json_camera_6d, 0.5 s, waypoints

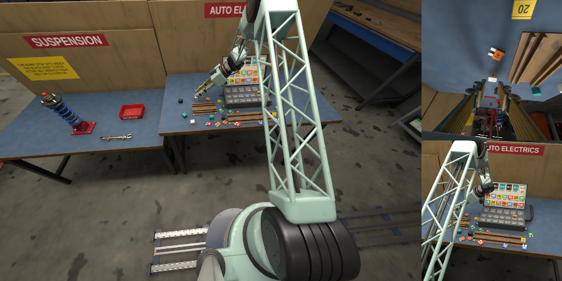R -92 -363 1069, -73 38 57, -2 82 -57, 37. Base. Camera 1585, 0 -57 -82
{"arm": {"position": [-0.092, -0.363, 1.069], "rotation": [0.681, 0.427, 0.595, -0.017, 0.821, -0.571], "gripper": 0.037}, "base": [0.000, 0.000, 0.000]}

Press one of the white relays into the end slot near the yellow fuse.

{"arm": {"position": [-0.094, -0.345, 1.095], "rotation": [0.682, 0.416, 0.602, 0.002, 0.822, -0.570], "gripper": 0.037}, "base": [0.000, 0.000, 0.000]}
